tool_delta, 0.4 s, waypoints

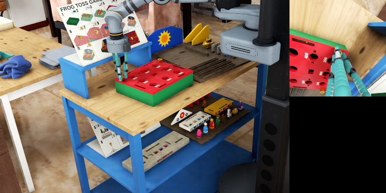R -171 719 1606, 0 100 0, -95 0 -31, 25. Base. Camera 816, -4 46 89, 100 8 0

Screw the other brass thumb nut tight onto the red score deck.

R499500500499501597475 B500500500
